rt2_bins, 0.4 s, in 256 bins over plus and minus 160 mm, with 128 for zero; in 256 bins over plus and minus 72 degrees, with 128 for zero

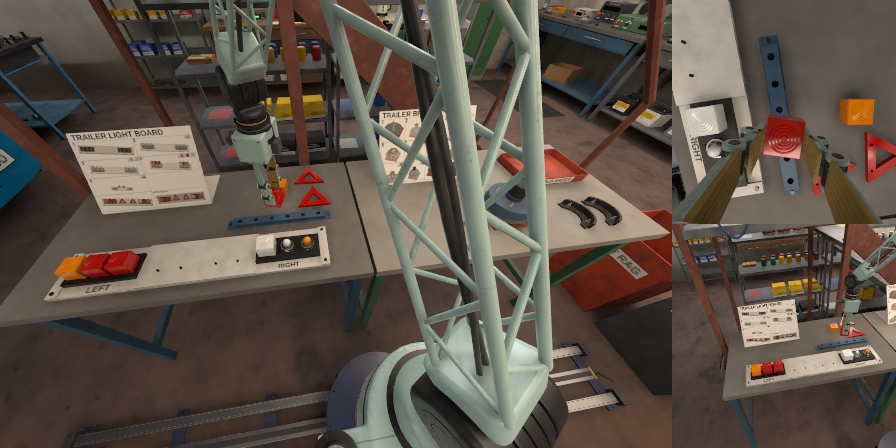R 660 329 145, 3 1 -100, 96 -29 2, 55. Base. Camera 56 199 675, 63 -10 -77, -15 -99 0

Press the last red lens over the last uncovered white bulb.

0 47 111 135 128 128 147 188 128 128 128
